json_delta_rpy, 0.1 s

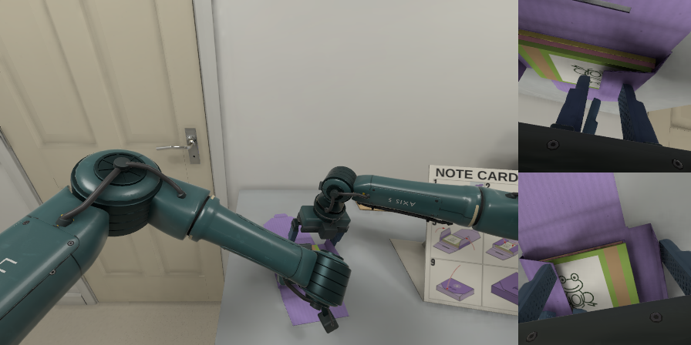R 527 -173 40, 19 11 -97, 5 -99 -11, 108. L 465 -112 39, 71 1 -71, -3 100 -2, 31. Base. Camera 121 -5 458, 89 -5 -45, -6 -100 0

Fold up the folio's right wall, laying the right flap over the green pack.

{"right": {"position": {"x": 0.6, "y": -3.3, "z": -1.6}, "rotation": {"roll": 1.8, "pitch": -0.1, "yaw": 0.3}}, "left": {"position": {"x": 0.1, "y": 1.2, "z": 0.0}, "rotation": {"roll": 0.0, "pitch": 0.0, "yaw": 0.5}}}
